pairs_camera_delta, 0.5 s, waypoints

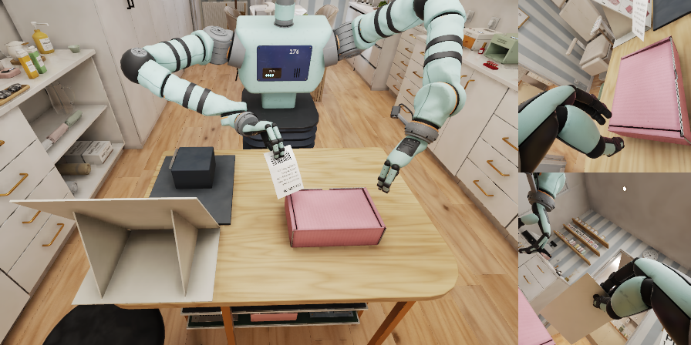R 46 -42 641, 42 89 -17, 33 -33 -88, 0, tips 12 37 103, 17 44 104, 2 44 104. L 302 23 630, 0 77 64, 70 -45 55, 30, tips 12 -18 104, 18 -61 105, 3 -61 105. Base. Camera 565, 0 -77 -64

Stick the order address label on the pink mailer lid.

R: position x=+133 y=+42 z=-22 rotation rx=-0.4 ry=+17.9 rz=+16.4 grip=+1 thumb thumb_x=+1 thumb_y=+25 thumb_z=-15 index index_x=-1 index_y=-22 index_z=-13 middle middle_x=+2 middle_y=-9 middle_z=-6 | L: position x=+2 y=+0 z=+0 rotation rx=+0.0 ry=-0.1 rz=+0.1 grip=+1 thumb thumb_x=+0 thumb_y=+0 thumb_z=+0 middle middle_x=+0 middle_y=-1 middle_z=+1 | base forward=+0 left=+0 turn_left=+0.0
